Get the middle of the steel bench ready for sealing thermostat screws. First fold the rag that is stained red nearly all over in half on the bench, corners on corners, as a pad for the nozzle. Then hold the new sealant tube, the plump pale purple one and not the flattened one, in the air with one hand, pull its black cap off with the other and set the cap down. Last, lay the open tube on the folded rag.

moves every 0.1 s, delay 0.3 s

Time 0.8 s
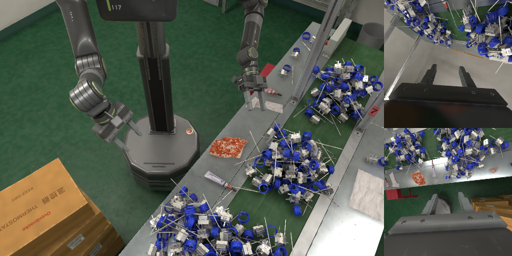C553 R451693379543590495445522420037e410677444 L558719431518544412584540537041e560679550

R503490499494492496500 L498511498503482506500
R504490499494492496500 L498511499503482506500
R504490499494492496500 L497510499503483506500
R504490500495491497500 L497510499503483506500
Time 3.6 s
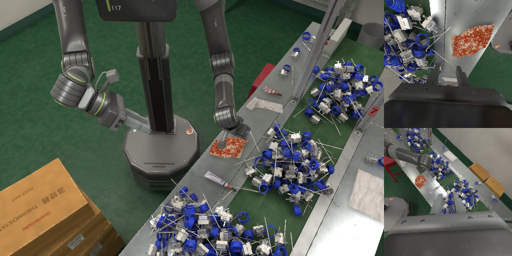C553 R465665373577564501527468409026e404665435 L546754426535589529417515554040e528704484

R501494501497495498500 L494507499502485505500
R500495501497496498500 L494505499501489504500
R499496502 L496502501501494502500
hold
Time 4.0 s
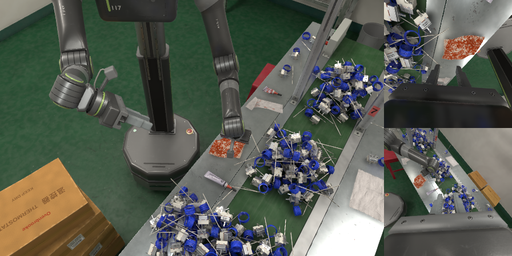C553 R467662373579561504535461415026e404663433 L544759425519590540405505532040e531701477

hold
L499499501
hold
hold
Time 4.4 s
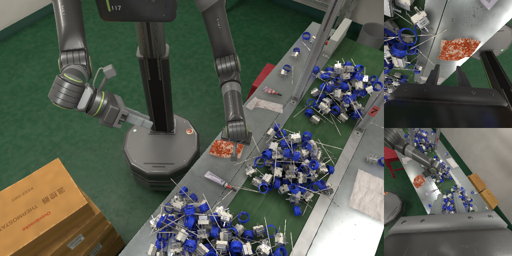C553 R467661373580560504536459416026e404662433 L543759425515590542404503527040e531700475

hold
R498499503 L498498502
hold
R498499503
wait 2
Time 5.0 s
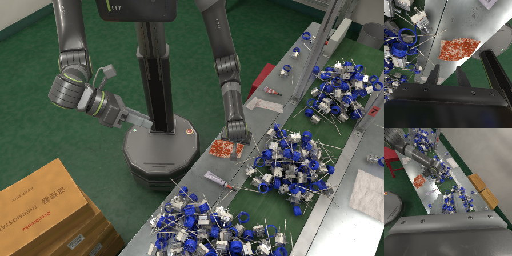C553 R467661373580561504536459416026e404663433 L542759425515590542404503527040e531700476

L499500501
R499504502e500502498 L499505501e500504496
R499513502e500511498 L499513501e500513496
R499520501e500517498 L499519501e500519496
R499522501e500519498 L499521501e500520496
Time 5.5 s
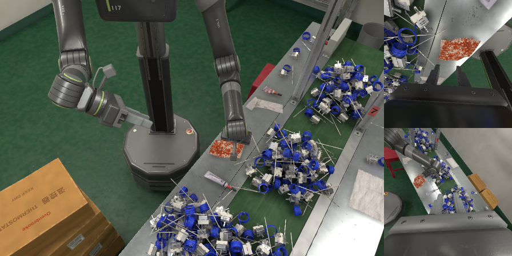C553 R467661373580561504536459416026e404664433 L542760425515590542404503527040e531701475

R498520501e499518498 L499520501e500519496
R498514502e499514497 L499514501e501517497
R498506502 L499506501
hold
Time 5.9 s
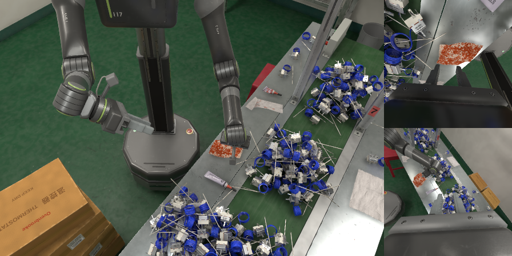C553 R467671373580561504536459416026e404673433 L542769425515590542404503527040e531710475

hold
hold
hold
L505508504499499501500
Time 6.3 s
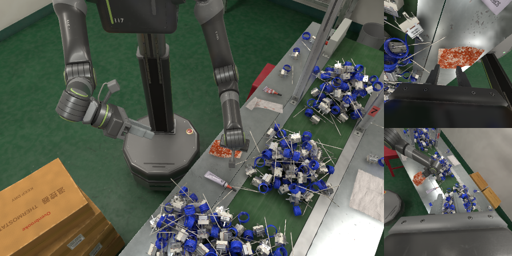C553 R467673373580560504536459416026e404675433 L542772425515590542404503527040e531713475

R499499502 L511517507497499501500
L517526510496498501500
L518531511496498501500
L513528510
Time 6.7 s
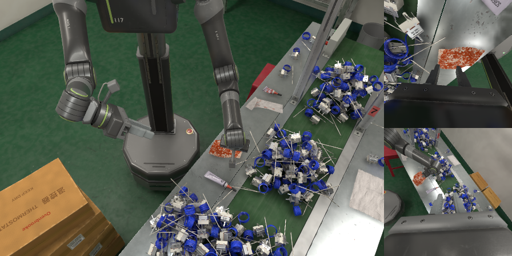C553 R467673373580560504536459416026e404675433 L544775426514590541404503526040e533713477

L505520505
L500509502499500500500
L499502501
hold
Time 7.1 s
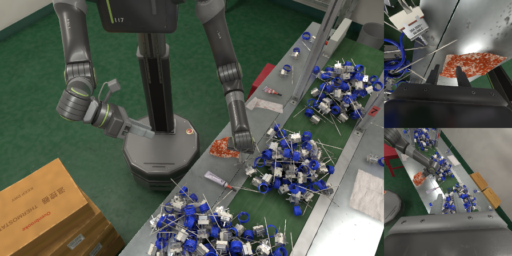C553 R467673373579561504536459416026e404675433 L551787430512592538403503524040e534712478

hold
L499498501
hold
L499500501
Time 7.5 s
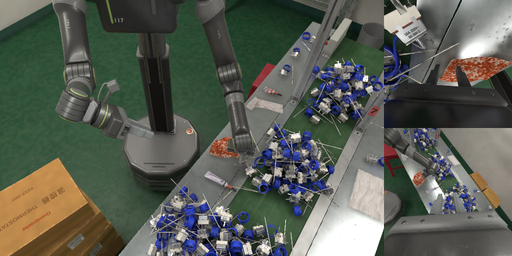C553 R467673373580560504536459416026e404675433 L551789430512592537403503524040e534712478

L499502501
L499503501
L499504501
L499499501
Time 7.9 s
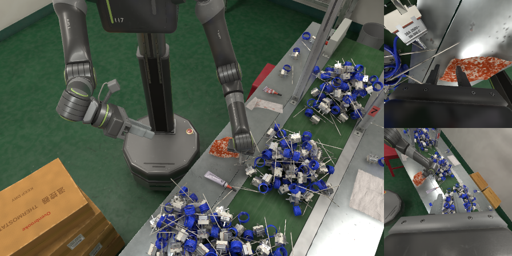C553 R467673373580560504536459416026e404675433 L551789430512592537403503524040e534712477

hold
L500499501
hold
hold
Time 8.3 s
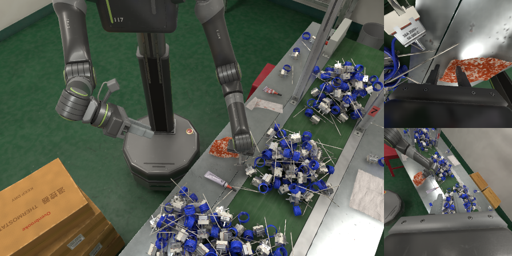C553 R467673373580560504536459416026e404675433 L551789430512592537403502524040e534712477

hold
L499498501500500500460
L499497501
hold
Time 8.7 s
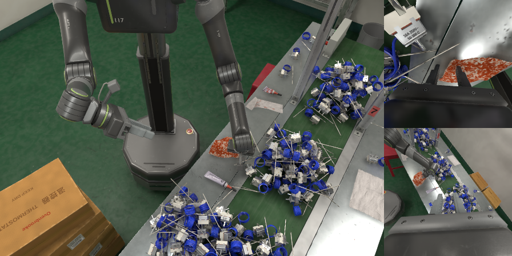C553 R467673373580560504536459416026e404675433 L551789430512592537403503524040e534712477

hold
hold
hold
hold
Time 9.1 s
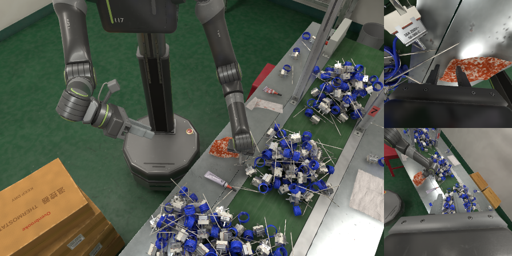C553 R467673373580560504536459416026e404675433 L551789430512592537403502524029e534712478

hold
hold
hold
L499496501499500496500
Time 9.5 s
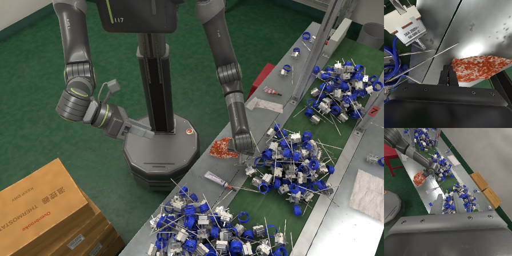C553 R467673373580560504536459416026e404675433 L551789430512592537403502524002e534712478

L499493501498499492500
L499490501497498489500
L499487501497498486500
L498487502497498485500
L498487501497497484500
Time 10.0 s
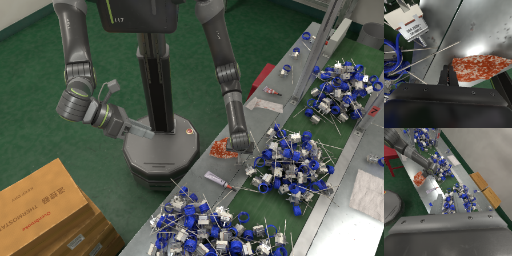C553 R467673373580560504536459416026e404675433 L551786430520592535403513522002e532714481

L496488501498497484500
L493490501498498484500
L491491502498498484500
L490492502498498485500
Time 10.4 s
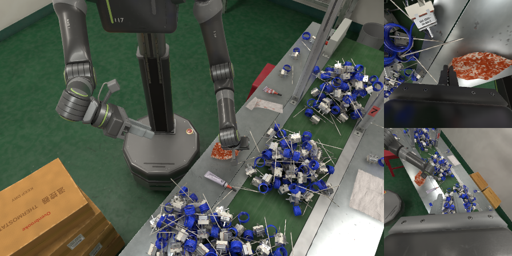C553 R467673373580561504536459416026e404675433 L550781430540586532408536517002e526717484

L490492502498498485500
L489492503498498484500
L488494503498497484500
L486497503498497484500
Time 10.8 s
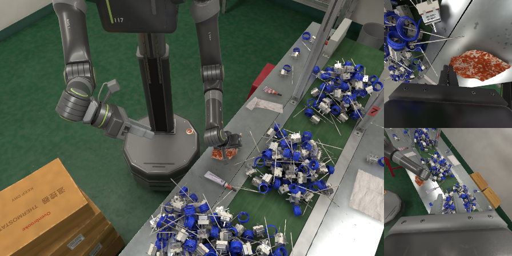C553 R467673373580560504536459416026e404675433 L546778430557576531418556513002e516719485

L484500502498498484500
L481502502498498485500
L477505502499498486500
L475507502499498487500
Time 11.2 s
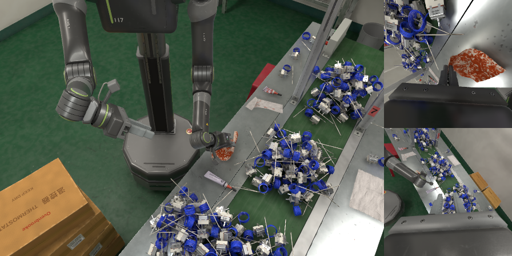C553 R467673373580560504536459416026e404675433 L540777431573561531434575508002e505720484

L478507503499499491500
L485506503499499495500
L493503502
L498500501500500499500
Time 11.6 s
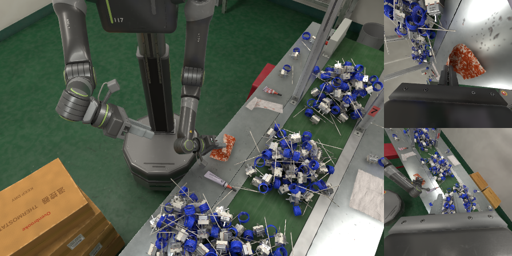C553 R467673373580560504536459416026e404675433 L530780432582548532449586505002e496717478

hold
hold
L494502498
L488505495500499501500
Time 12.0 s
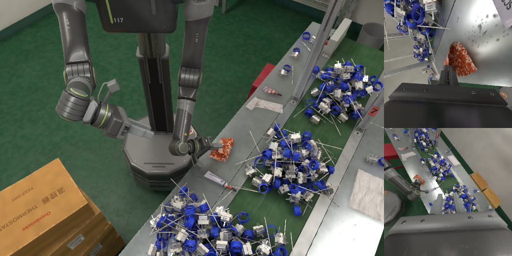C553 R467673373580560504536459416026e404675433 L529781432583546532451587504002e494716476

L487505494
L490503496
L495501499
hold
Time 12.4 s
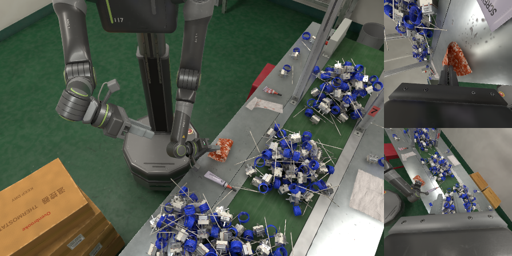C553 R467673373580560504536459416026e404675433 L525783430582546533450586504002e492713469

L500498502
hold
hold
hold
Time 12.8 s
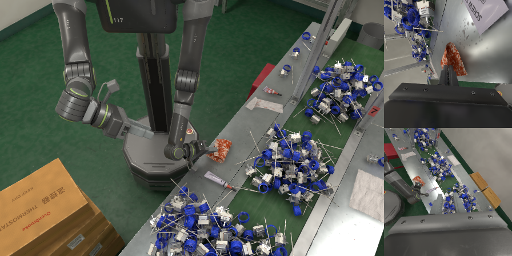C553 R467673373580560504536459416026e404675433 L523784429582546533450586504002e492712467

L500498502
L501497502
hold
hold
hold
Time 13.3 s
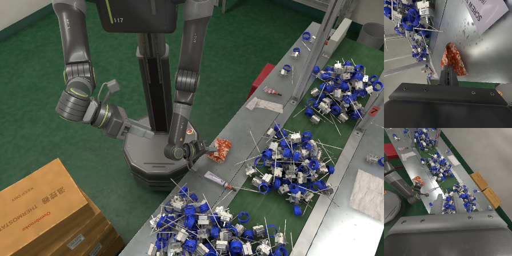C553 R467673373580560504536459416026e404675433 L523784429582547533450586504002e492712468

L499499502501500499500
L498499502502501499500
L498499501502501499500
L498499501502501499500
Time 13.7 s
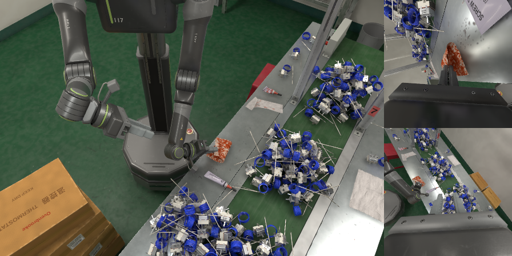C553 R467673373580560504536459416026e404675433 L524784429583546533450587505002e492712467

L497500501
L495501502499500500500
L493501501497499501500
L493502502497499501500
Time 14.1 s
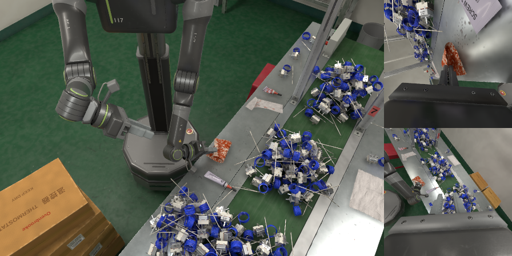C553 R467673373580560504536459416026e404675433 L523784429584544533451587508002e490709462

hold
L499498502
hold
hold
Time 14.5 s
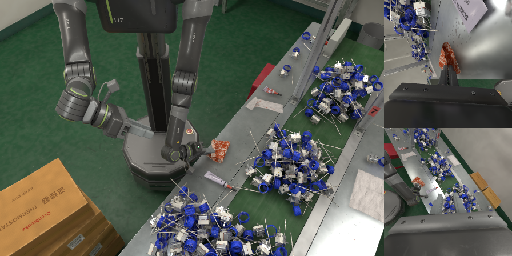C553 R467673373580560504536459416026e404675433 L520786429583546532450587504002e489707459

hold
hold
L500497503500500500511
hold
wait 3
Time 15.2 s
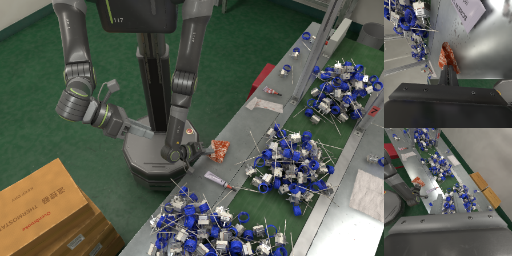C553 R467673373580560504536459416026e404675433 L520786429583546532450586505002e489707459

hold
L498495501
L494492499
L489487498
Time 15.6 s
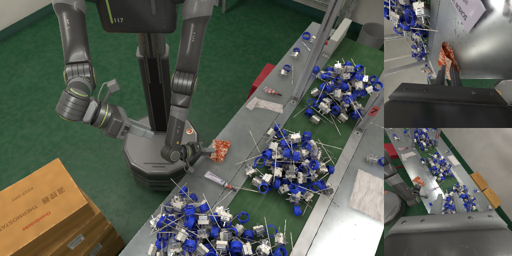C553 R467673373580560504536459416026e404675433 L520786429583546532450587505013e489707459

L484481496
L485477495498500500534
L491476493494499501500
L499481492490499502500
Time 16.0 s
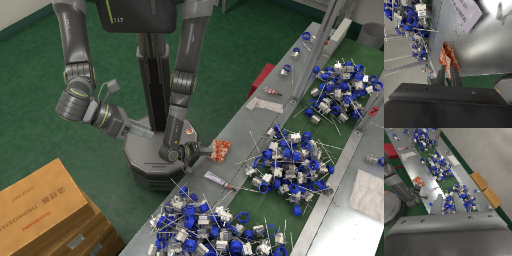C553 R467673373580560504536459416026e404675433 L516783427583546532450586504013e487709463

L504488490486498502500
L506494487483498503500
L507495485481498504500
L507496486481498504500
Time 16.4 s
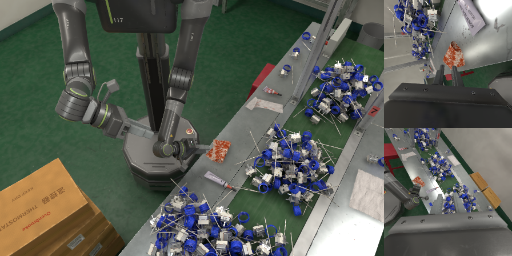C553 R466673373580560504536459416026e404675433 L513774423581552528448585494033e486714473

L507496486481498504500
L507496486482498504500
L507495486482498503500
L506495485481498504500
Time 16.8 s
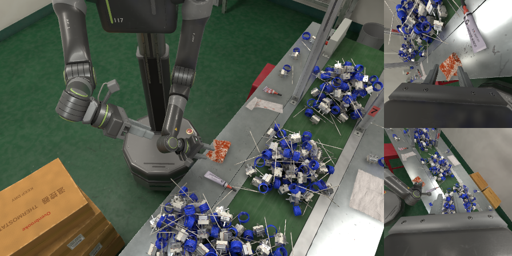C553 R467673373580560504536459416026e404675433 L516772417576563515443576469047e488716478

L506495486481498504500
L507495486482498504500
L507495486482498504500
L507494485481498504500
